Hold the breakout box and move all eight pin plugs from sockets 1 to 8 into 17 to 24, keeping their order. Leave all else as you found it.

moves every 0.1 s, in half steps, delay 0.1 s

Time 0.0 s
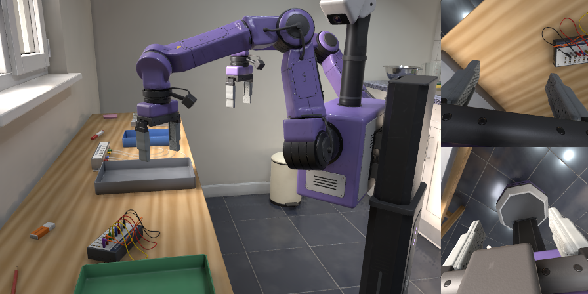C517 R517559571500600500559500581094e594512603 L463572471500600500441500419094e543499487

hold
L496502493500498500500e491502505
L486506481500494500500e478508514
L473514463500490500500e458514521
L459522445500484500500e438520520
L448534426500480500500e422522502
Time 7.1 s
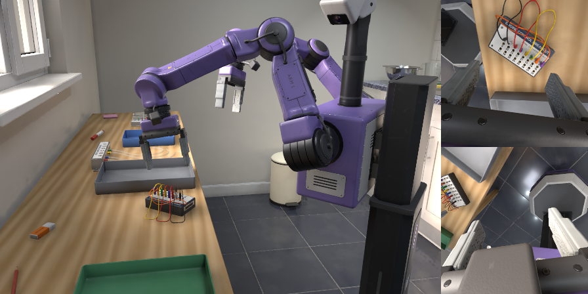C517 R506560547486594470553533578094e586519605 L465586490519598490402519504094e533505498

R431536355443496532500 L474496501459426478500e422552526
R431546355443496532500 L476500500456428480500e421556522
R432552357443496532500 L474506501452430481500
R432562360443498532500 L476512500449432484500
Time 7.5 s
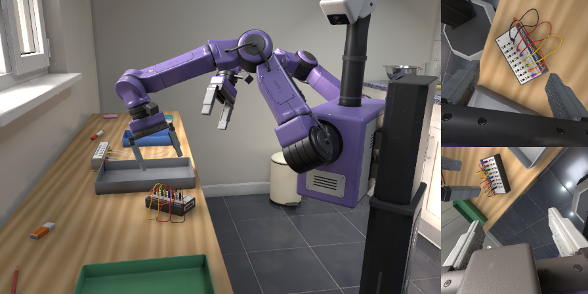C517 R494565525473578444544562565094e576530606 L461585491537591480413527460094e521512503

R432568363443498532500 L474516501446436487500
R437572371446498529500 L476520500445442490500
R445570383450498528500 L479522500448448490500
R456564405460500524500e457620458 L483520499457458493500
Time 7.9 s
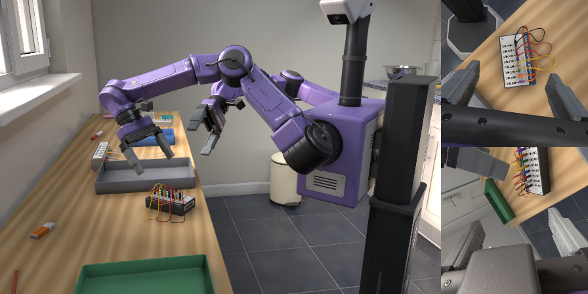C517 R483576503463553423531585543094e564548603 L457587491553580472435516426094e509522505

R466550428469502519500 L487518501466468495500
R480532456481502512500 L492510499479480497500
R491516478
hold
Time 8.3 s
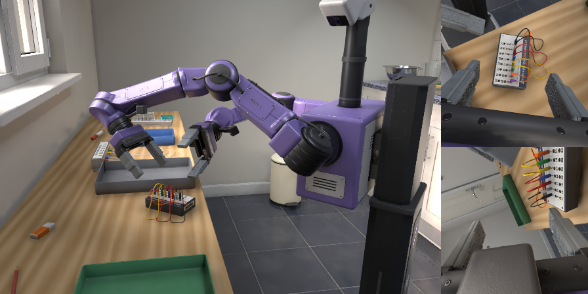C517 R477585490459533415521594526094e559565597 L454590491562572467452501412094e502531503

hold
hold
hold
R491516481 L501504499500500500485
R484530464 L501510499500500500470
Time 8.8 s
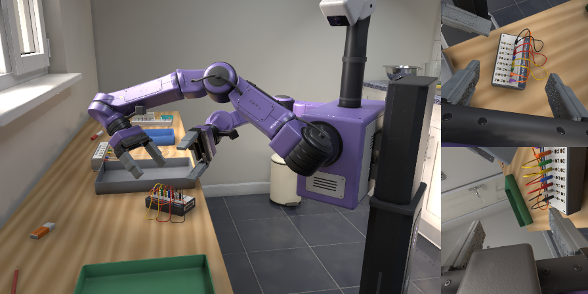C517 R477585489458531415520595525094e558567597 L454590491563571467454500411094e501532503

R480538453 L501514499
R480536456 L499516499500500500486
R484528466 L499514499
R487522477 L500514500500500500485
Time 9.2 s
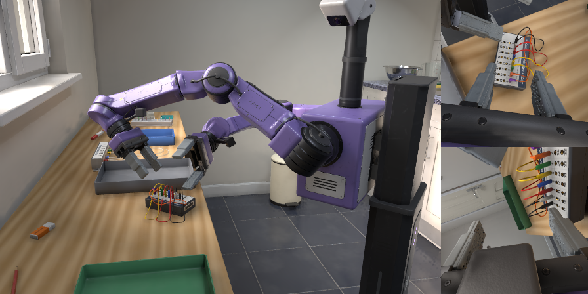C517 R474590483459531414520595525094e556571590 L454592491563571467454500411050e501532503

R492522485 L500514500
R496524493 L500514497500500500485
R497530497 L500514497
R500532500 L500514497
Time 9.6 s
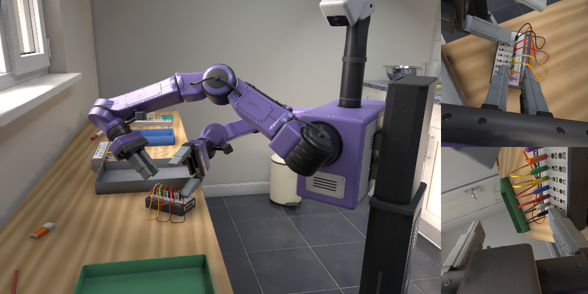C517 R473594480459531414520595525093e555574586 L454594491563571467454500411020e500533504

R499534499
R499532499
hold
hold
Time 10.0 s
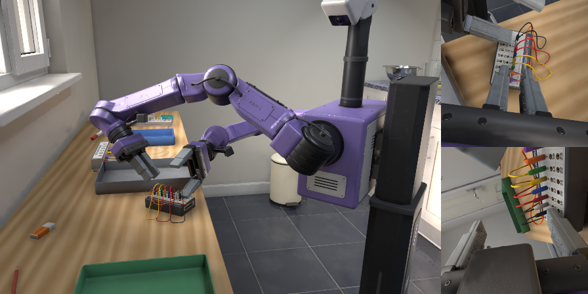C517 R473594480458529414518596523089e555576586 L455595490562571467454500411020e500534504

L494504500
hold
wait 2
L490506498
L489506496
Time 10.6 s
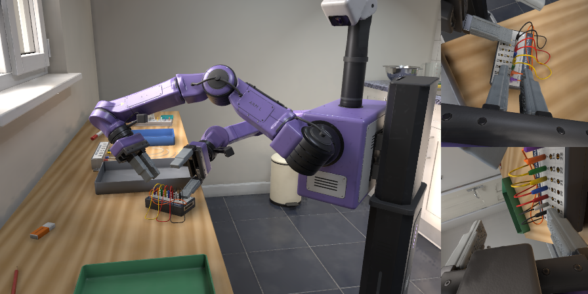C517 R473594480457528414517596523089e555576586 L454595490562571467454500411020e500534504

hold
hold
hold
L497514497
L502524493e503502516
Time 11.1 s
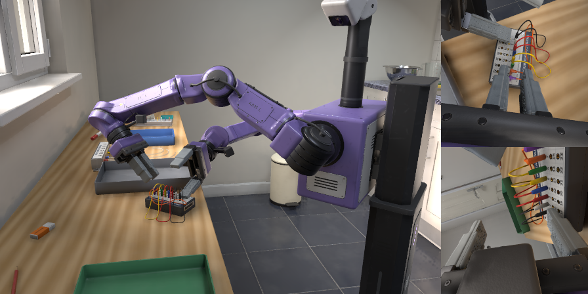C517 R473594480457528414517596523089e555576586 L454596490562571467454500411020e499535503

L505530490
L508528491
L506526492
L506522492
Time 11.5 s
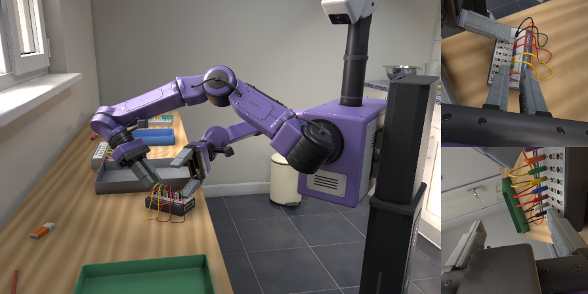C517 R473594480457528414517596523089e555576586 L455599489562571467454500411020e500535506

L503516495
hold
hold
L496508498
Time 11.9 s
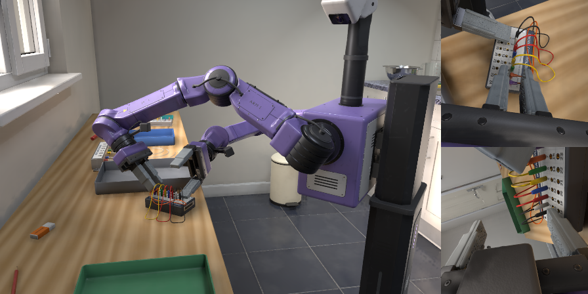C517 R473594480457528414517596523089e555576586 L457601489562571467454500411020e501535507

hold
L496508498501500499480
L496506498
hold
hold
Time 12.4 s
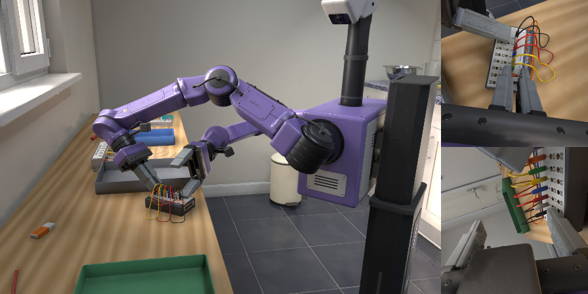C517 R473594480457528414517596523089e555576586 L456601489562571467453500412011e501535507

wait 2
L496498498
L494490500
L494482500
L496478501
R497532497503498495500 L498484507
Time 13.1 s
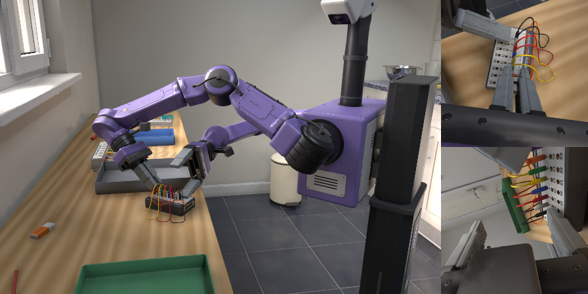C517 R473594480457529414518596523089e556576586 L456600489562571467454500411011e501534507

L502494514499500499500
L506500522
L510502526
L509506522
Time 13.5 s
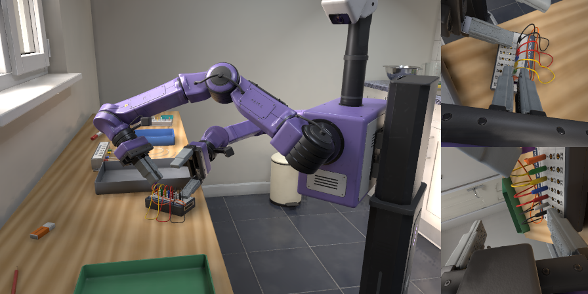C517 R473594480458528414517596523089e556576586 L457597491562571467453500412011e502533507

L503508516
L499510508
L497512503
hold
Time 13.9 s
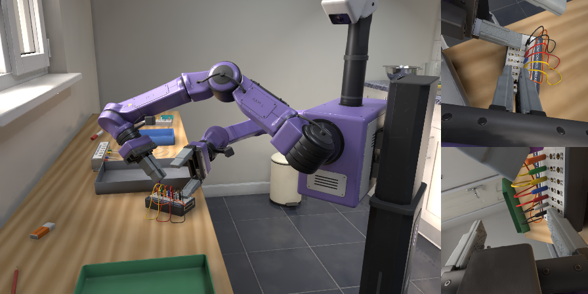C517 R473594480458528414517596523089e556576586 L459598494562571467453499412011e503532508

hold
hold
L493504498
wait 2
L493508498
L493510498
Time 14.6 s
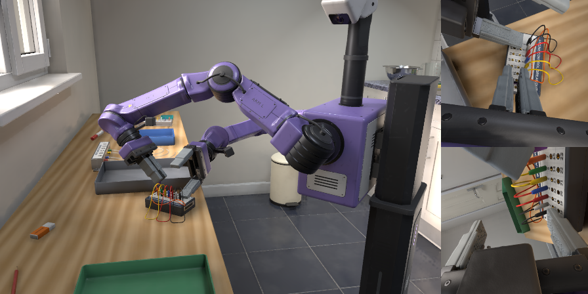C517 R473594480458528414517596523089e556576586 L459598494562571467453500411011e503532508

L494514500
L494514500
L494518500
L494522500
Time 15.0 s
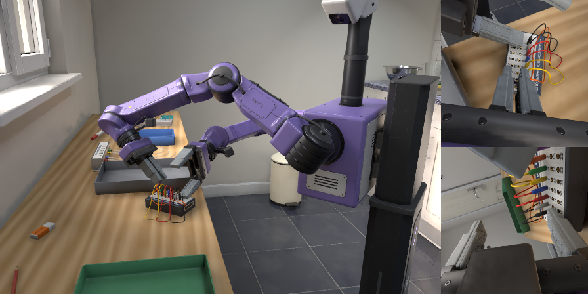C517 R473594480458528414517596523089e556576586 L459599494562571467453499411011e503533508

L494524500
L494526500
L493524498
hold
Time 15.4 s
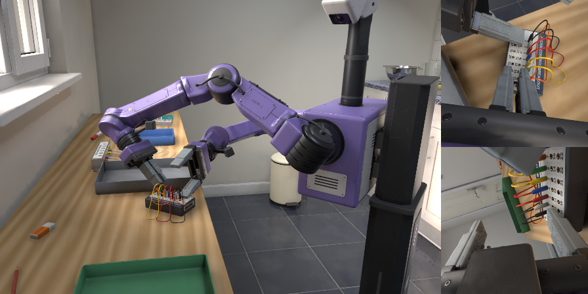C517 R473594480458528414517596523089e556576586 L459601494562571467453499412011e503534509

hold
hold
L494512500
L496506498501500501510
L496504498
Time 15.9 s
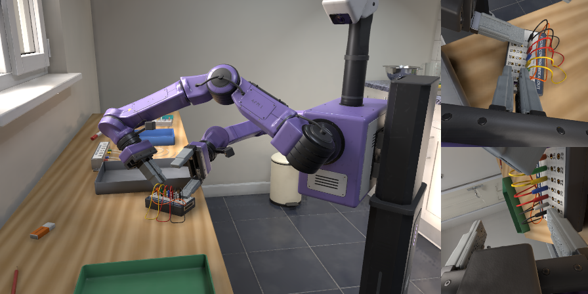C517 R473594480457528414516596523089e556577586 L459601494563570466453500412011e502534508

hold
L495502497
L492502497
L493492498
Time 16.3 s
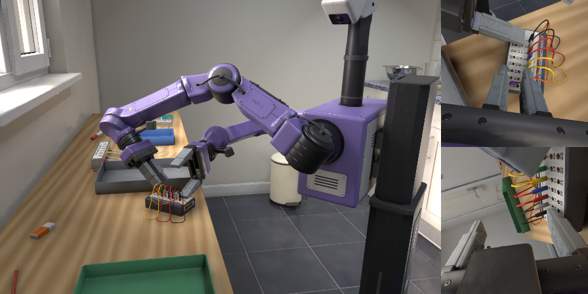C517 R473594480458528414517596523089e556577586 L459601494562571467453500412021e503533509

L492482497e503496500
L489480491
L486486481
L483496469
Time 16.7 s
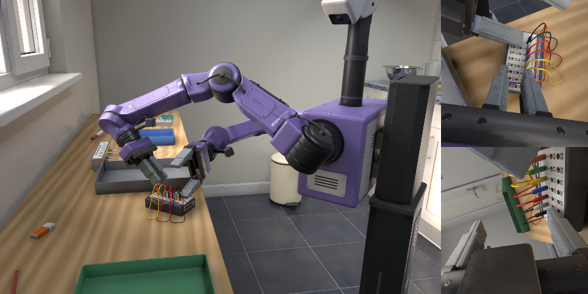C517 R473594480458528414517596523089e556576586 L459598494562571467453500412021e503533509

L484504464
L491512468
L499518477
L504522486
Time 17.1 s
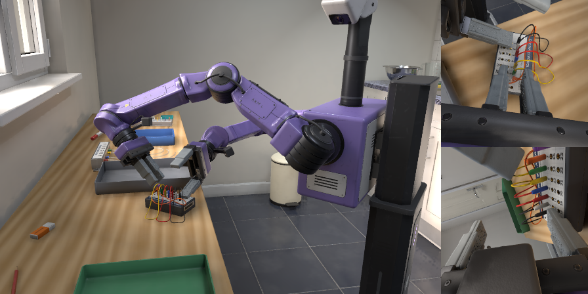C517 R473594480458528414517596523089e556576586 L457598489562571467453500412021e502533507

L505524490
L503522495
L502518496
hold
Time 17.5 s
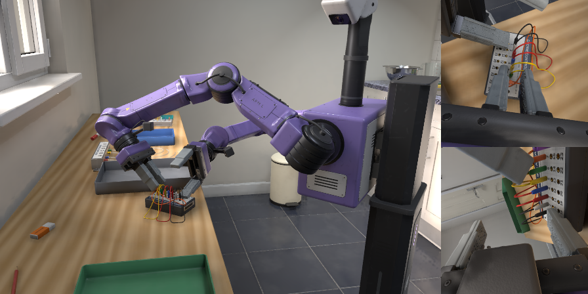C517 R473594480458528414517596523089e556576586 L459600487562571467453500412021e503533508

hold
hold
L496508498500500497479
hold
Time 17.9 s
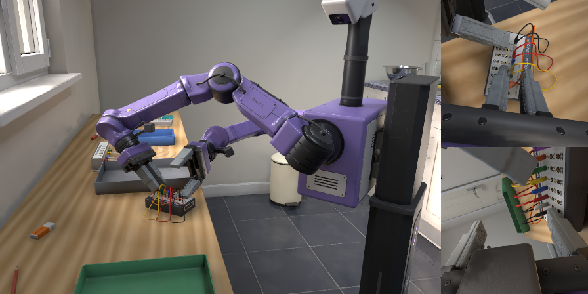C517 R473594480458528414517596523089e556577586 L459601487562571467453499412021e503533508

hold
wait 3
L494498500
L494490500
L494484500
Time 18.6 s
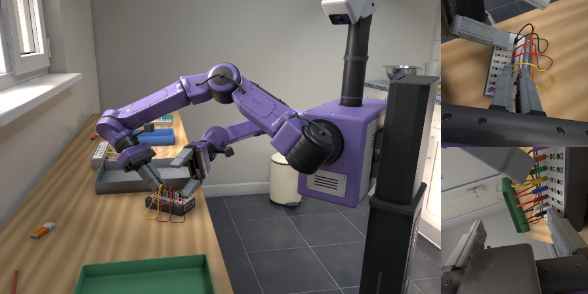C517 R473594480458528414517596523089e556577586 L459601487562571466453499412011e503533508

L496478501
L498482507
L503492513
L506500522
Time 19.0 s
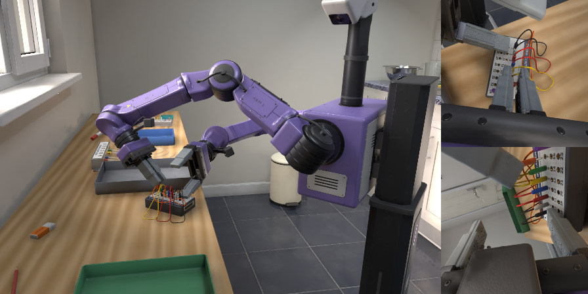C517 R473594480458528414517596523089e556577586 L460597488562571467453500412011e503531507

L510504526
L507506523
L503508516
L499512508
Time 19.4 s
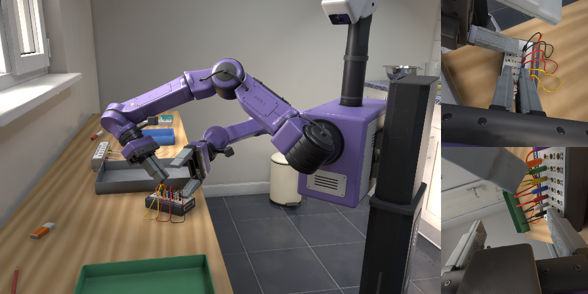C517 R473594480458528414517596523089e556577586 L462597492562571467453500412011e505530509

L497514503
L494518500e501510510
L496518498
L495516497
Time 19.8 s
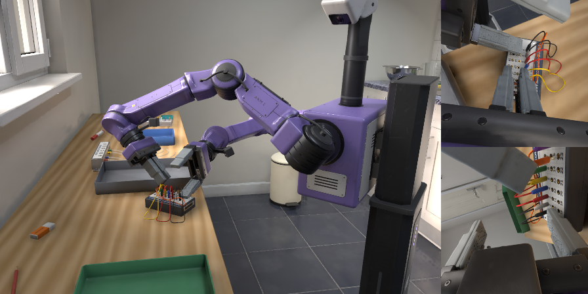C517 R473594480458528414517596523089e556577586 L462599492562571467453500412011e506531509

hold
hold
hold
L494514500
L494520500
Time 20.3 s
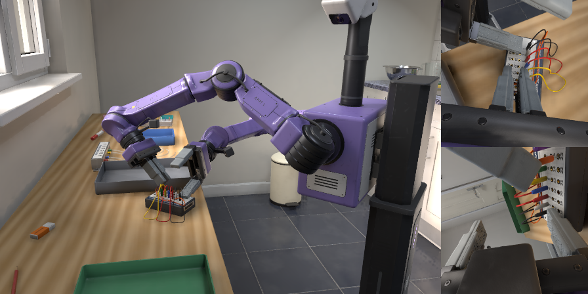C517 R473594480458528414517596523089e556577586 L462600492562571467453500412011e505532510

L494524500
L494526500
hold
hold
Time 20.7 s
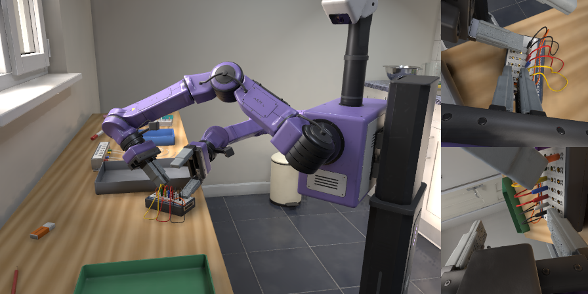C517 R473594480458528414516596523089e556577586 L462601492562570466453499412011e505533511

hold
L496512498
L496506498503498500510
L496504498
hold
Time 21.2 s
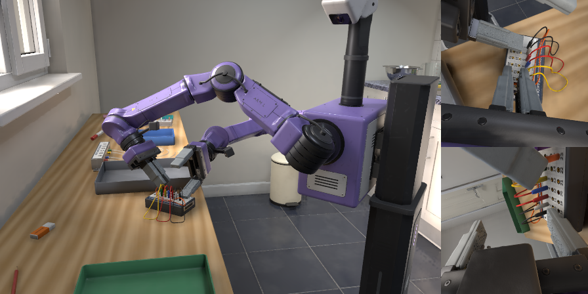C517 R473594480458528414517596523089e556577586 L462601492562571467453500412011e505533511

L494504500500500500500
hold
hold
L495502497
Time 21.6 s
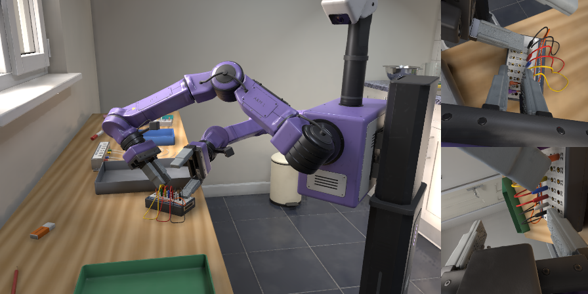C517 R473594480458528414517596523089e556577586 L462601493562571467453499412021e505532511

L495494497
L495482497500500497494
L496470493496500490500
L500466484493500483500
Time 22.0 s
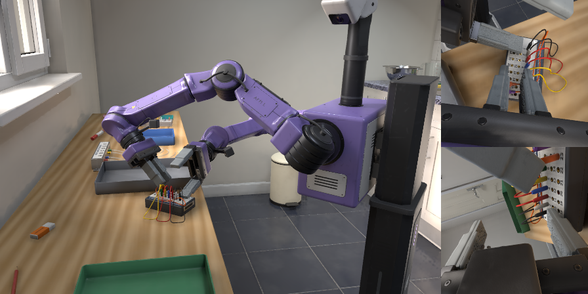C517 R473594480458528414517596523089e556576586 L462599492563571467453500412015e505532510

L502470469487500477500
L501482456486500475500
L500500460490500480500
L496518474
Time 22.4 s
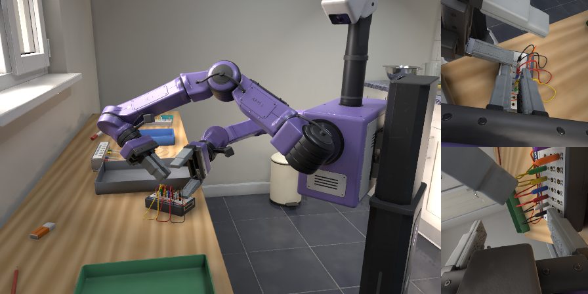C517 R473594480458528414517596523089e556576586 L463594488570561463453499412015e503532507

L491530492
L486534502
L483532505
L486528502
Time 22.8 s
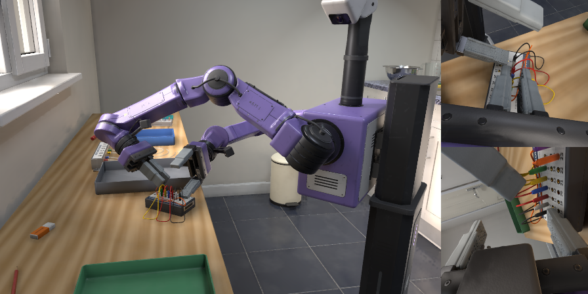C517 R473594480458528414517596523089e556576586 L462597486572558462453500412015e500534506

L492524499
L496518498
hold
hold
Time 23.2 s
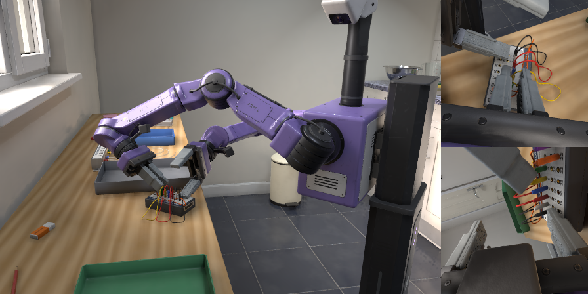C517 R473594480458528414517596523089e556576586 L462600487572558462453500412015e499537506

hold
L496506498500500500486
hold
hold
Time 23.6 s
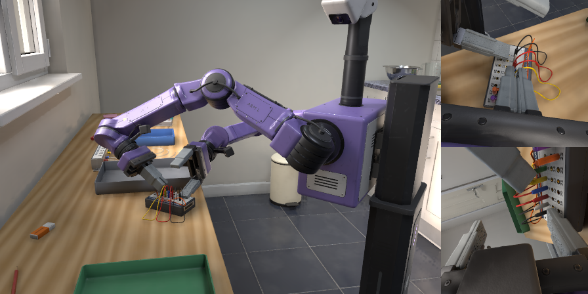C517 R473594480458528414517596523089e556576586 L462601487572558462453500412005e499537506

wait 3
L493498498
L493490498
L493484498
L494478500
L498482504e508492506
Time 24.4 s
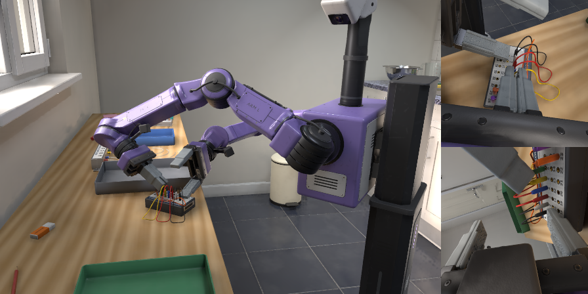C517 R473594480458528414517596523089e556576586 L462599487572558462453500411005e499536506

L502492511
L506500522
L510504526
L508506525500500497500
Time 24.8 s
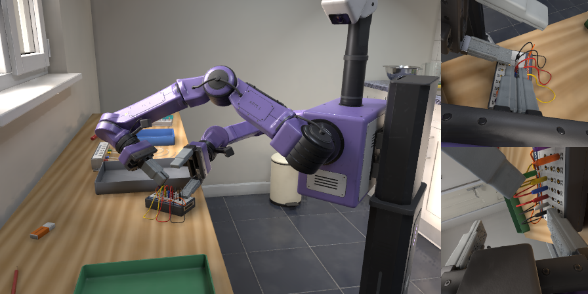C517 R473594480458528414517596523089e556576586 L463597488572558462453499412005e501535507

L505508517
L499512508
L497514503
L494518500
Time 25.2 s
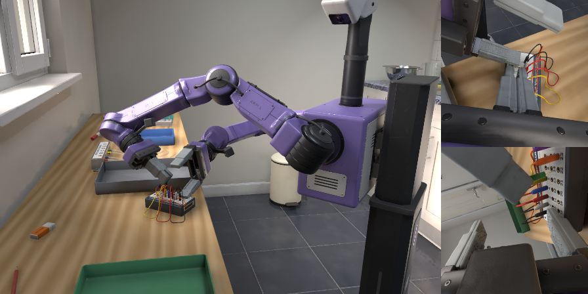C517 R473594480458528414517596523089e556577586 L465597492572557462453500412005e502534508

L494518500
hold
hold
hold
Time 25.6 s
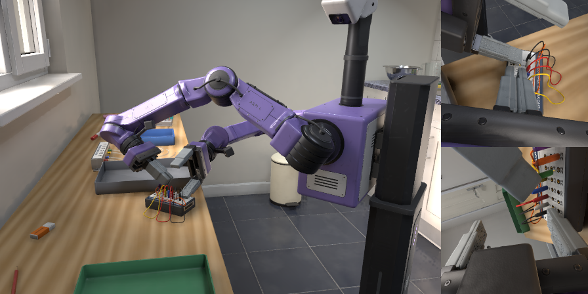C517 R473594480458528414517596523089e556577586 L465599492572557462453500412005e501535508

hold
L495514497
L495520497
L495524497
L493526498
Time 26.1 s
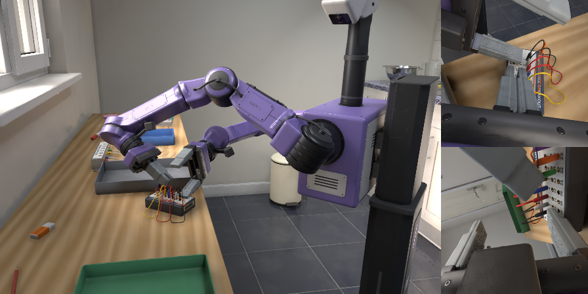C517 R473594480458528414517596523089e556577586 L465600492572557461453500412005e501536508

hold
L496518498
hold
hold
hold
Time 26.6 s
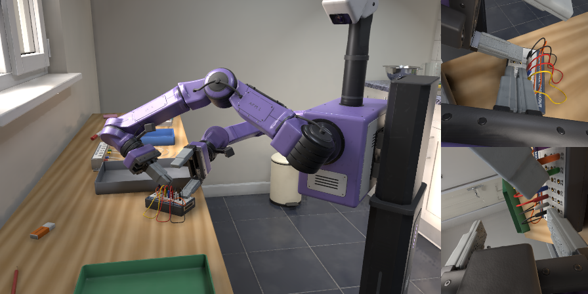C517 R473594480458528414516596523089e556577586 L465601492572557461453499412005e501537508

L496512498
L496506498501498501510
L496504498
hold
L493500498
L493500498
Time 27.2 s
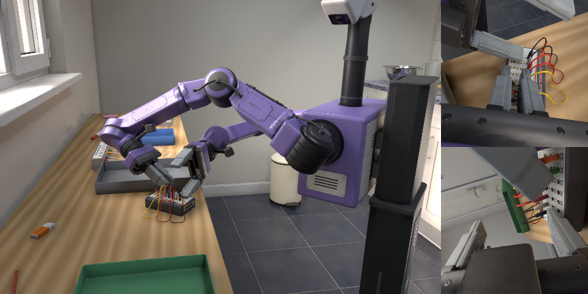C517 R473594480458528414517596523089e556576586 L465601492572558462454499411015e501536509

L492492499
L493480498
L496470490
L499468477
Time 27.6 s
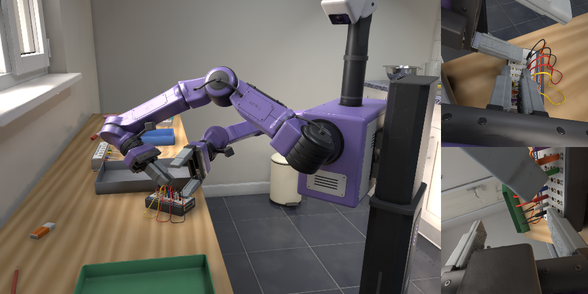C517 R473594480458528414517596523089e556576586 L465599492572558462454499411015e501535508

L501474462e510482496
L501484453
L501502462500502497500
L497520476
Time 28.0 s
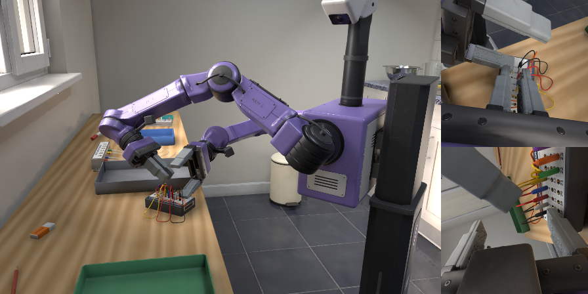C517 R473594480458528414517596523089e556577586 L465594487572558462454499411015e503532507

L491530490
L484534500
L484532503
L487528503
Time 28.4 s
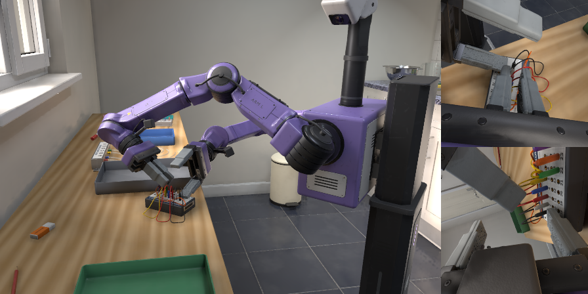C517 R473594480458528414517596523089e556577586 L465597485572557461453500412015e502533507

L492524499
L496520498
hold
hold
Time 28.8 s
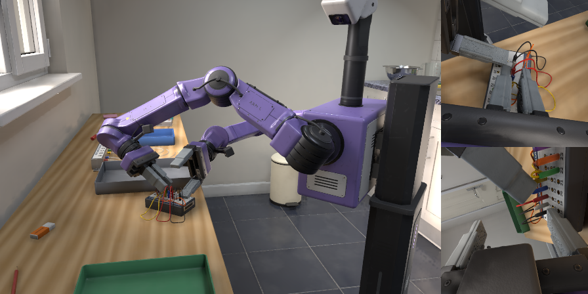C517 R473594480458528414517596523089e555577586 L464600485572557461453500412015e501535507

hold
L496504498500500500485
hold
hold
